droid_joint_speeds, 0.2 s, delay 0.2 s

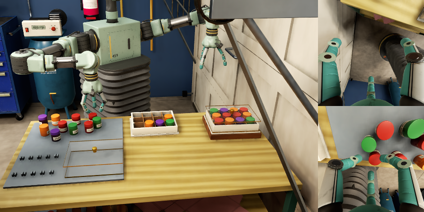R joints 93 71 -94 138 -125 107 0, 328 -308 92, 0 0 -100, -84 -54 0, 49, tips 0 -33 147, 28 16 147, -28 16 147. L joints 114 51 -101 97 -114 119 -73, 489 306 235, 0 0 -100, 22 -98 0, 142, tips 0 82 147, 71 -41 147, -71 -41 147. Torso joints 288. Base. Camera 1550 -906 769, -69 56 -45, 63 78 0

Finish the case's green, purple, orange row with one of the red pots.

[0.00, 0.01, 0.00, 0.01, 0.00, 0.00, 0.00, 0.66, 0.000, 0.000, 0.000, 0.000, 0.000, 0.000, 0.000, 0.000, 0.000, 0.00, 0.00, 0.00, 0.01, 0.00, 0.00, 0.01, 0.00, 0.000, 0.000, 0.000, 0.000, 0.000, 0.000, 0.000, 0.000, 0.000, 0.000, 0.000, 0.000, 0.00]
